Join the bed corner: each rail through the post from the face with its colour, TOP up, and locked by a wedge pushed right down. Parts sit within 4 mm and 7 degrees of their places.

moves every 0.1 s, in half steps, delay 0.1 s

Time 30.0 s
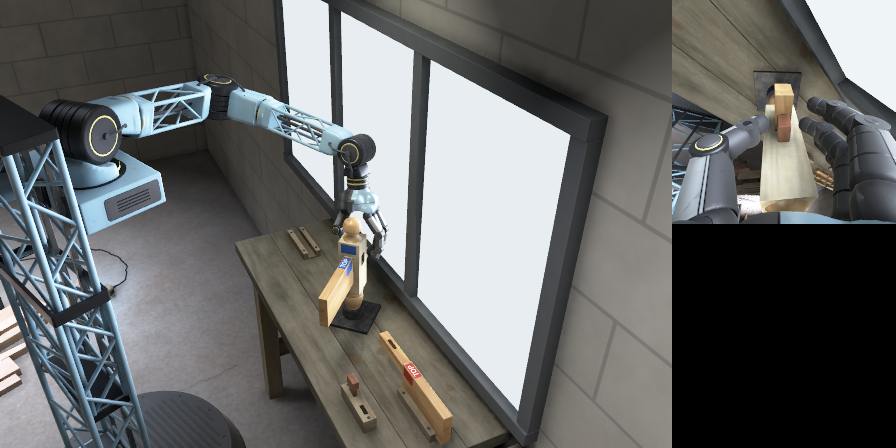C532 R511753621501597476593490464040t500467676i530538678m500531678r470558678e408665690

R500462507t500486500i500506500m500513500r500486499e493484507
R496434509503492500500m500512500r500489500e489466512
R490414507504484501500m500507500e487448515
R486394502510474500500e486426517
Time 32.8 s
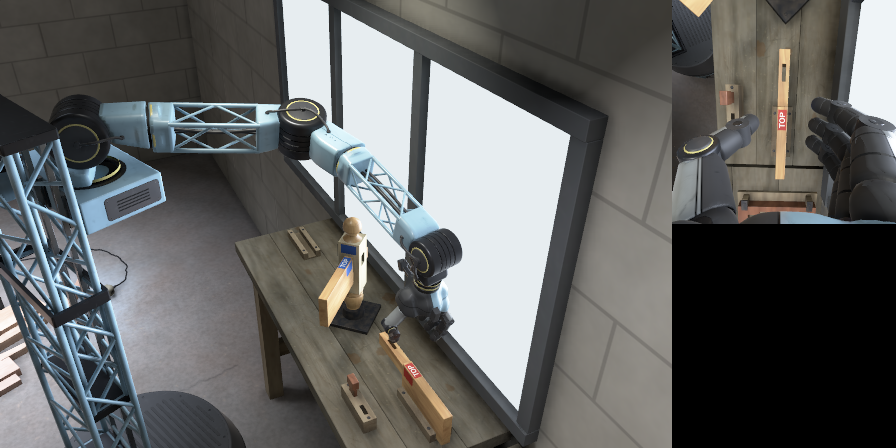C532 R540752529490596526592499538067t500454676i530544678m500544678r470544678e475653601

R522576442513498506500e495564369
R516564464
R506548485503500500500
R503528500
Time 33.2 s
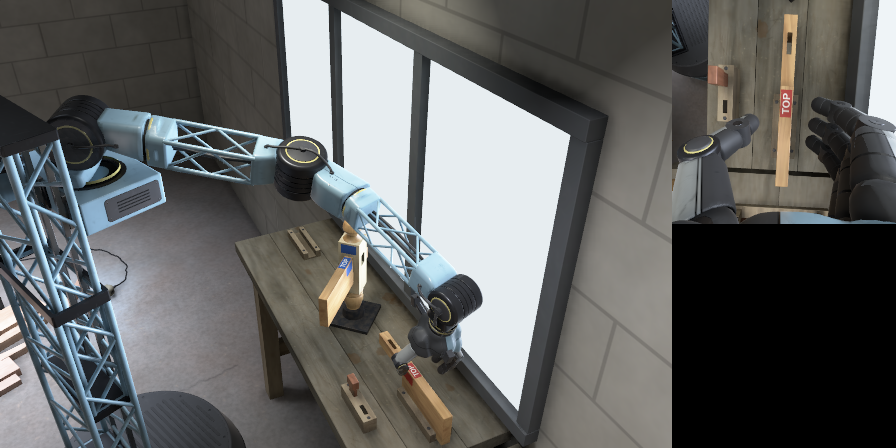C532 R543766518485593533592501540067t500454676i530544678m500544678r470544678e474666575

R500512503
hold
hold
hold
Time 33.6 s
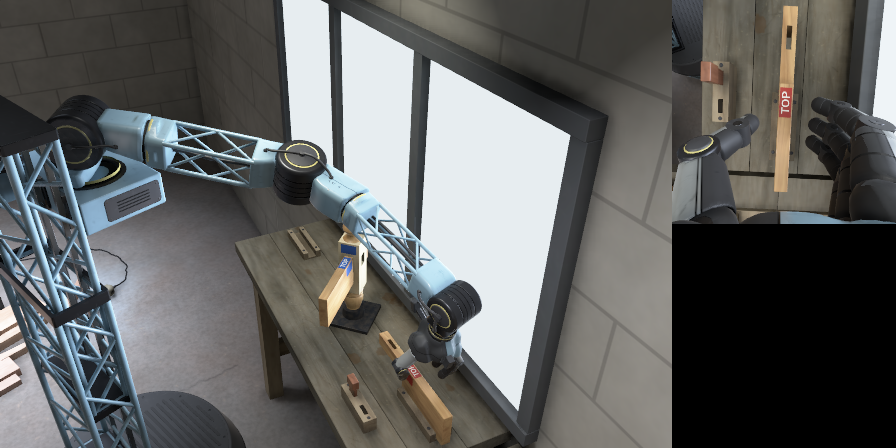C532 R543768519486593533592500540067t500454676i530544678m500544678r470544678e474668573

hold
R500512500t500501500m500499500r500499500
R500526500t500504500i500496500m500496500r500496500
R501546498t500505500i500495500m500495500r500495500
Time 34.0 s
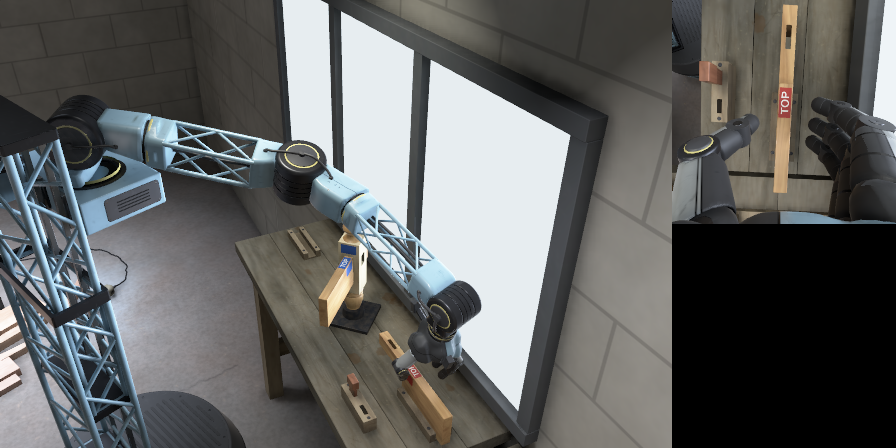C532 R543770519486593533592500540067t500454676i530544678m500544678r470544678e474668573

R502554497t500505500m500495500r500495500
R501556498t500505500i500495500m500495500r500495500e488540472
R498548499t500505500i500495500m500495500r500495500
R498538499t500505500i500495500m500495500r500494500
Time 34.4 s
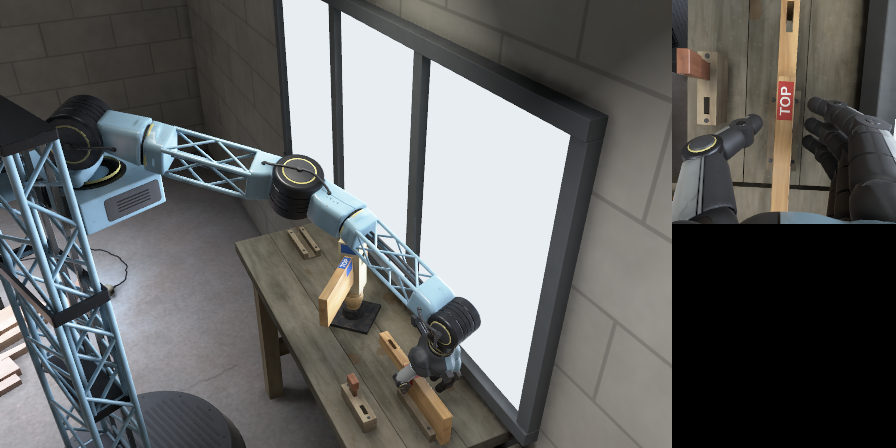C532 R544780518485593533592501540056t500459676i530538678m500538678r470538678e472674567

R500526500t500505500i500495500m500495500r500494500
R501514498t500505500i500495500m500495500r500494500
Rt500505500i500495500m500495500r500494500
R500500500500500500500t500505500i500496500m500495500r500494500
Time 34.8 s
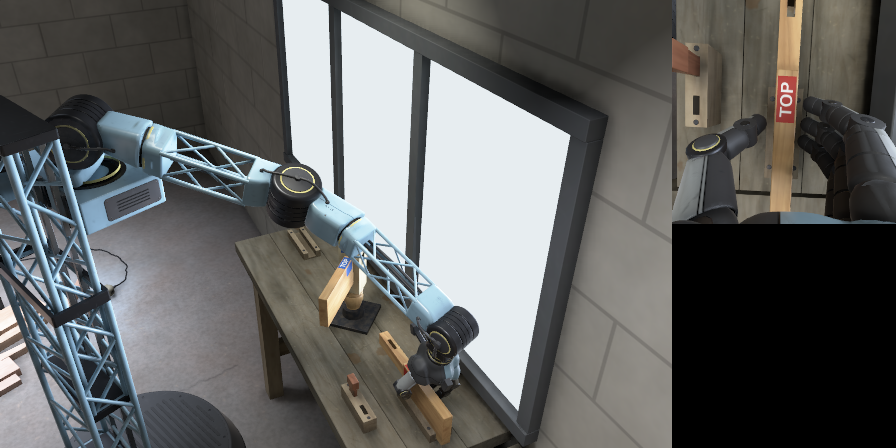C532 R544785518486593533592500540045t500465676i530532678m500532678r470531678e471678564

Rt500505500i500496500m500495500r500494500
Rt500505500i500496500m500495500r500494500
Rt500505500i500496500m500495500r500494500
Rt500505500i500496500m500495500r500494500
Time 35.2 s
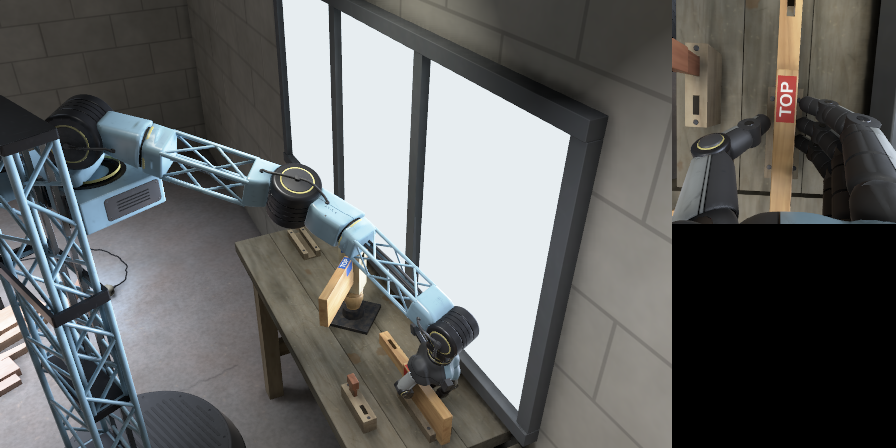C532 R544785518486593533592500540033t500470676i530528678m500527678r470524678e470678564

Rt500505500i500496500m500495500r500494500
Rt500504500i500496500m500495500r500499499
Rt500504500i500496500m500495500r500500499
Rt500501500i500496500m500495500
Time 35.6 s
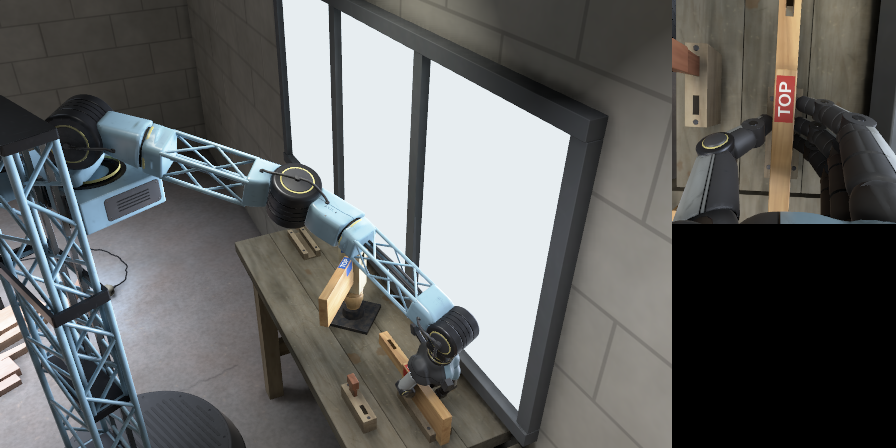C532 R544785518486593533592500540023t500475676i530523678m500521678r470521678e471678564

Rt500499500i500496500m500499500
Ri500496500
Rt500501500i500501500m500498499
Rt500512496i500496498m500493497r500495498
R500490500t500522491i500490496m500487495r500489496
R500474500t500529487i500485494m500483494r500485495
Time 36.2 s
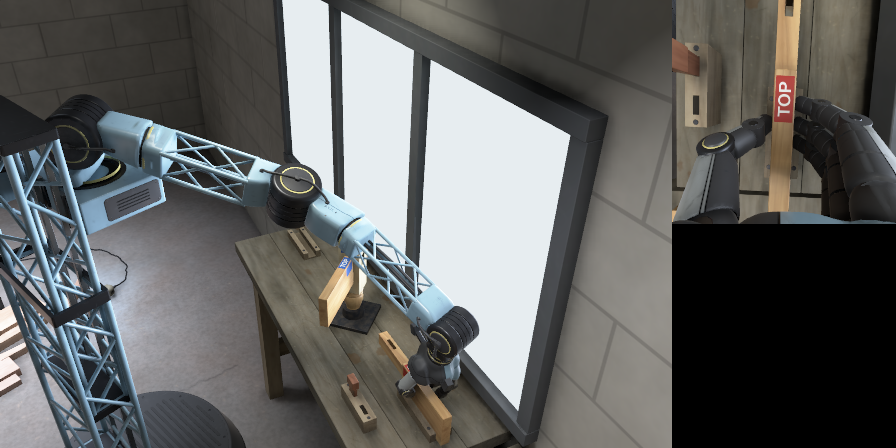C532 R544785518486593533592500540021t500476676i530520678m500520678r470520677e470678564

R498448503500502500500
R493422507500504500500t500526488i500485495
R483410520500510500500m500483494
R471416534500520500500
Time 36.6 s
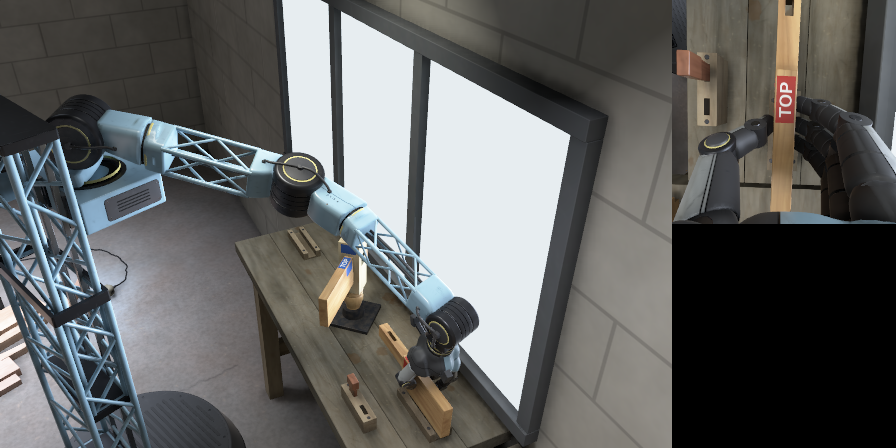C532 R543777519486593533592500538018t500478675i530519677m500519678r470519677e473672570

R458424546499526502500e511438609
R450422553499530502500e504438616
R445418559499532502500e498432614
R441414561499534502500e491424609
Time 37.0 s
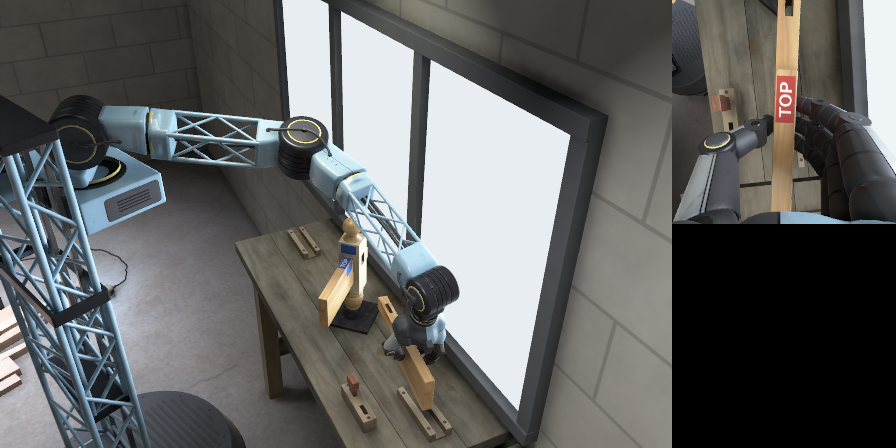C532 R536761527493594535597499522018t500478675i530519678m500519678r470519677e475658591

R441414561500534503500e485422600
R441416561500534503500
R443416563502536501500e474426592
R443414563502536501500e467430594
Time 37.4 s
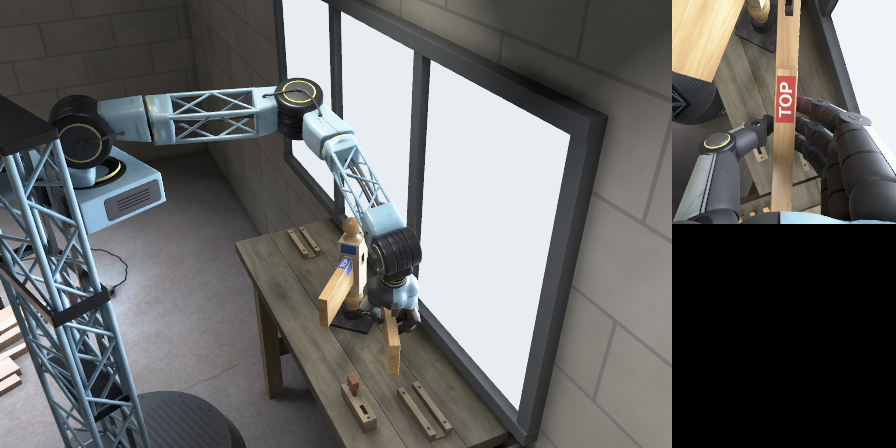C532 R524745539502593535600499498018t500478675i530519678m500519678r470519677e473642612

R440416563500536503500e462434591
R442416564500534503500e456426589
R441422566499536502500e448430590
R441420566500536500500e441428590
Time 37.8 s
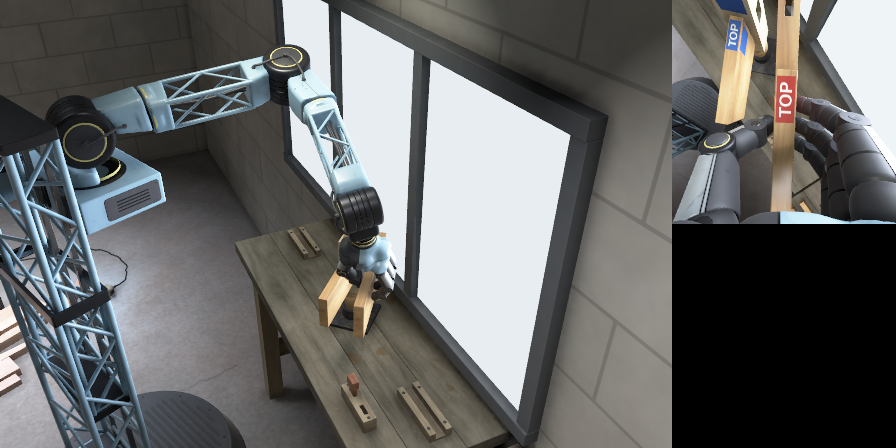C532 R512728552511593534596499473018t500478675i530519678m500519678r470519677e465628632

R438424569500538500500e433432590
R438430574502538501500e425436591
R438436576500538503500e415440594
R437444578500540503500e407448593
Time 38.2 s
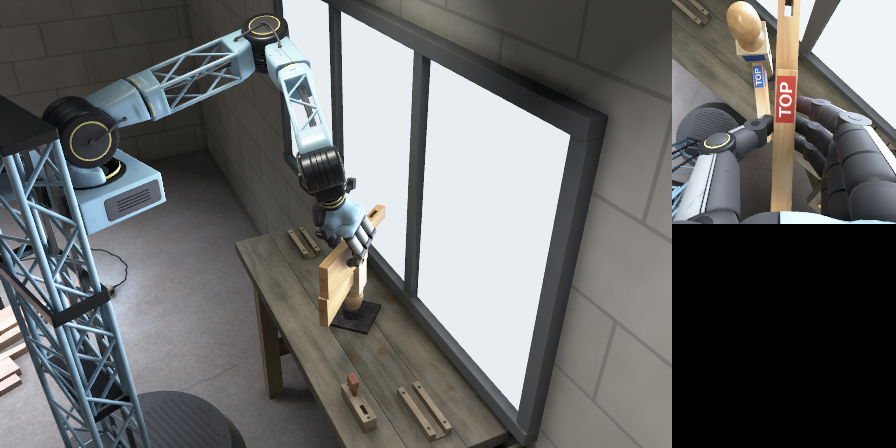C532 R500714566520593530586498449018t500478675i530519678m500519678r470519677e452614650

R439452579500540500500e397454593
R439464579500538500500e391464591
R441474579500538500500e386474588
R445486577499538502500e381484585
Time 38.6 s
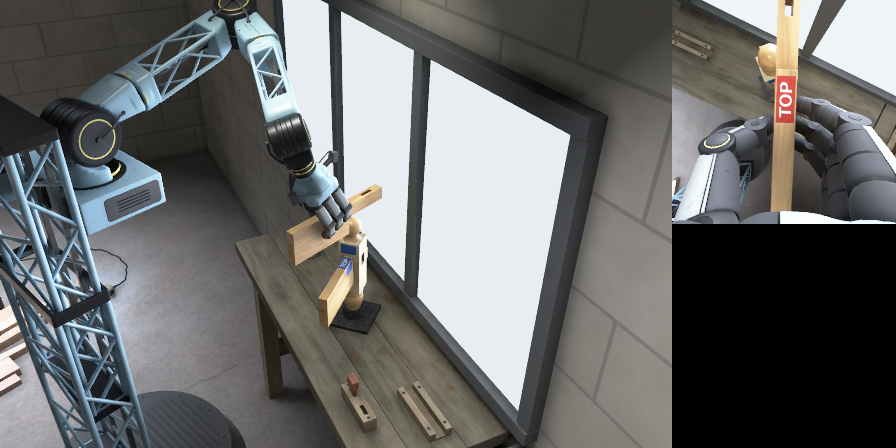C532 R488704582527593524568499427018t500478675i530519678m500519678r470519677e431604670

R447498578500536500500e378492578
R448512580500536500500e372464559
R447526585500538500500e368424534
R447540588500538500500e370434528
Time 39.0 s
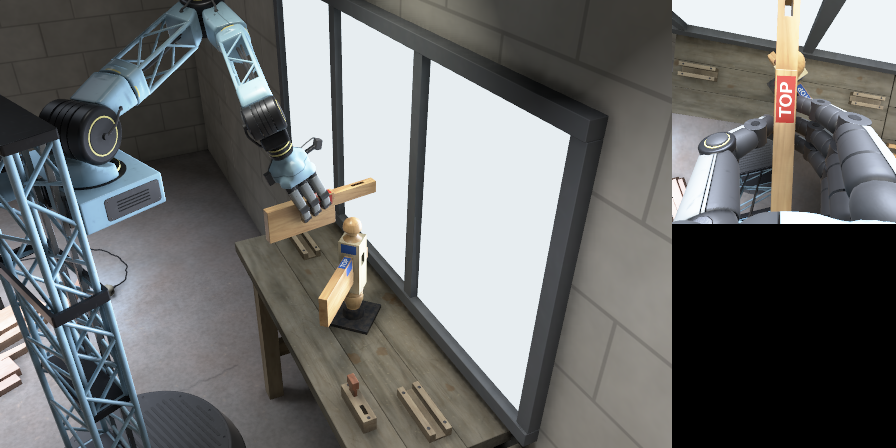C532 R477704598533593516546499411018t500478675i530519678m500519678r470519677e406601685

R448552586500536500500
R450562584499536502500
R451566583499538502500
R449568574500538500500e391532535
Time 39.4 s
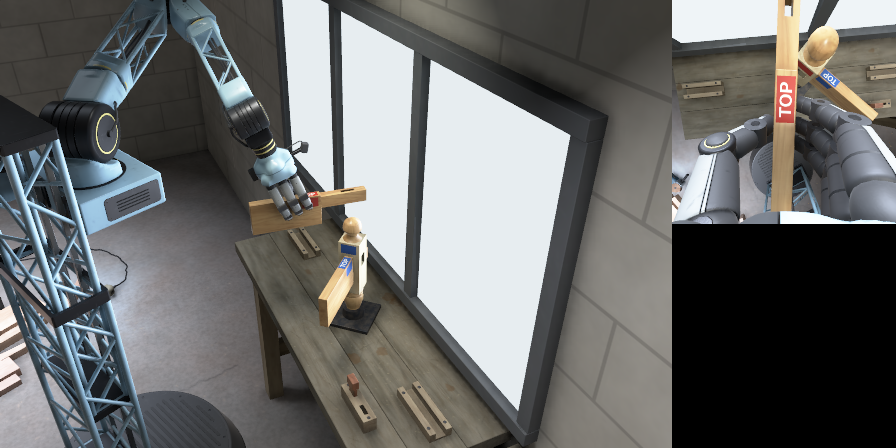C532 R467714616535593507522499402018t500478675i530519678m500519678r470519677e381594692

R450572567498538499500
R451578556498540499500
R453582542500540500500
R454584519500538500500
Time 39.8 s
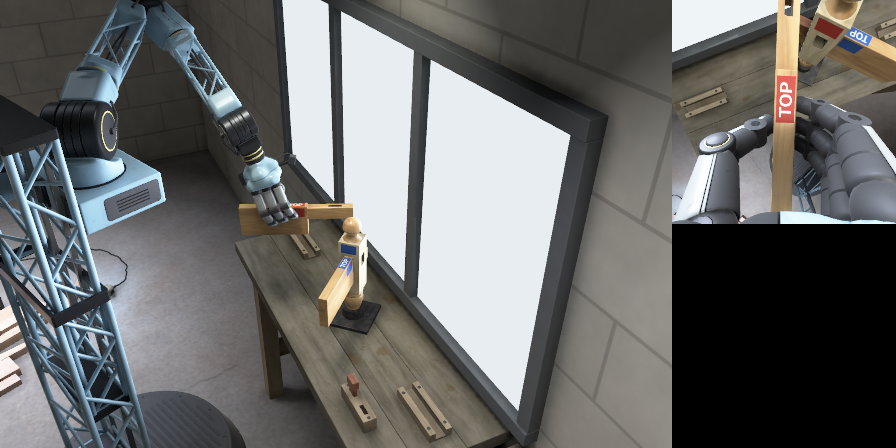C532 R456730630536593496494498400018t500478675i530519678m500519678r470519677e361601698

R457582501500536500500e491542513
R468570490499530502500e504546512
R479554488499522502500e514536508
R498532486500514500500
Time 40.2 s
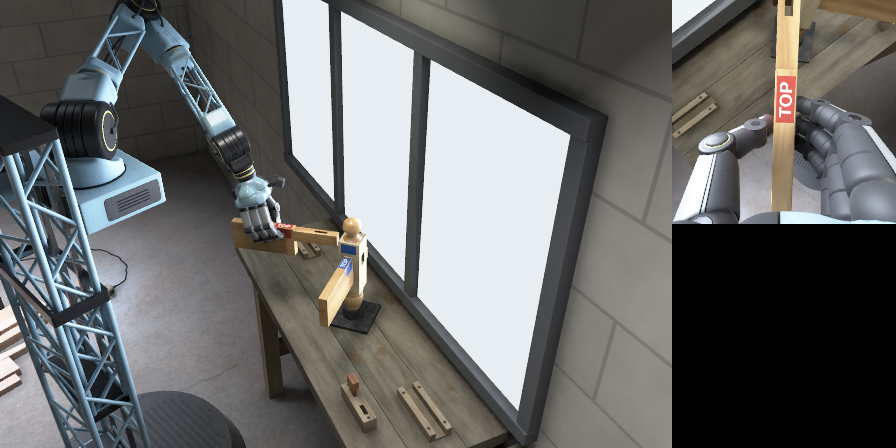C532 R448747632534593487469498405018t500478675i530519678m500519678r470519677e358609701

R511512491
R515500493
hold
hold
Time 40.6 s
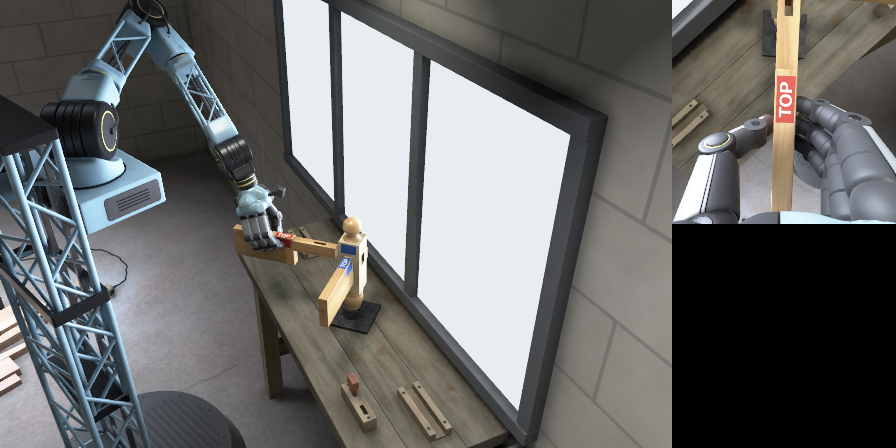C532 R449751630533593485463498407018t500478675i530519678m500519678r470519677e362613702

hold
R508502496
R515506493t500525489r500485494
R519506491
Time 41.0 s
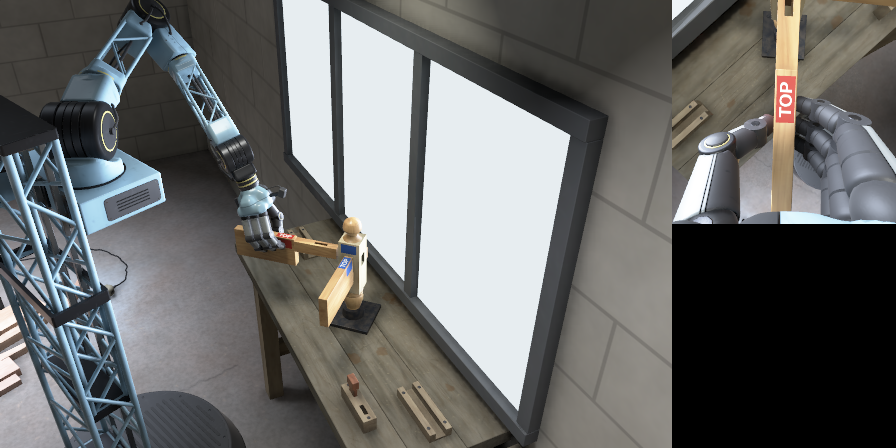C532 R450751629533593484463498407018t500478675i530519678m500519678r470519677e363613702

R520502492
R524498490
R530498489
R542498483
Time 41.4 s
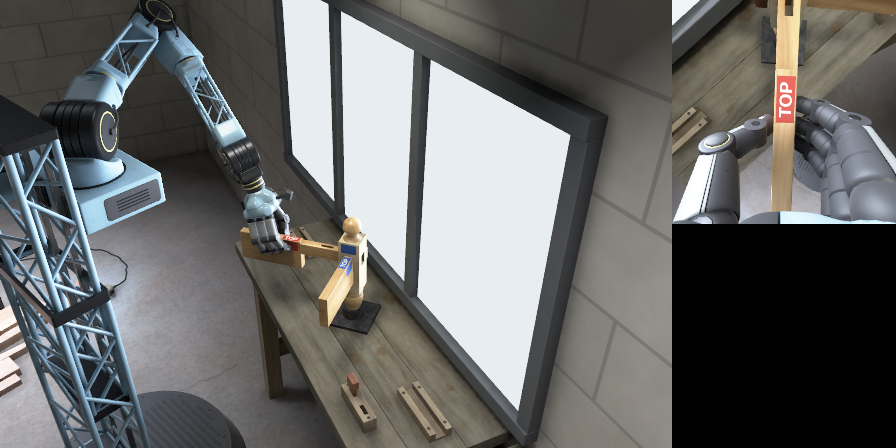C532 R455752627533593485463498407018t500478675i530519678m500519678r470519677e367615702

R555498478502500501500
R565498475
R567498474e570510484
R566498476e566510483
